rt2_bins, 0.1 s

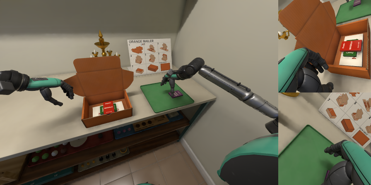R 528 -362 918, -1 0 -100, 100 2 -1, 96, tips 15 -12 123, 21 102 126, 4 106 126, -12 106 121, -28 102 103. L 540 167 962, -1 -15 -99, -61 79 -11, 31, tips 15 -24 124, 21 -70 125, 4 -70 125, -12 -71 122, -28 -73 109. Base. Head -19 33. Camera 147 -30 1287, 70 -28 -66, -33 -94 5

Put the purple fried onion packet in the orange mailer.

0 129 118 128 128 128 128 0 128 128 128 128 128 128 128 128 128 128 128 128 128 128 128 128 128 128 128 128 128 173 128 128 128 128 128 128 128 128 128 128 128 128 128 128 128 128 128 128 128 128
